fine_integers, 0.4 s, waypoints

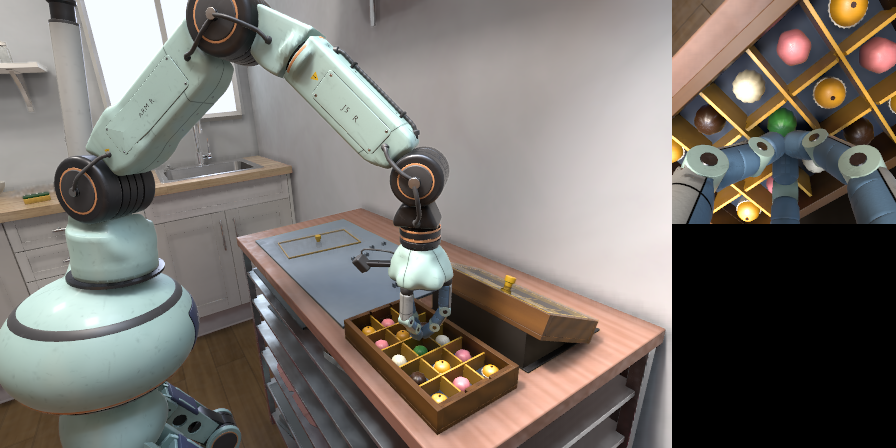R 370 -394 63, 0 1 -100, 94 33 0, 0, tips 0 -7 147, 7 4 147, -5 4 148. Base. Camera 28 -789 425, 44 84 -32, 87 -48 -8
37042,-39432,6277,-18104,-25580,-54,0,0,-717,14667,736,393,14677,-545,435,14764,0,0,0

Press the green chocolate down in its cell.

37078,-39751,6189,-17750,-25816,-48,0,0,-417,14467,222,185,14400,46,47,14454,0,2,0
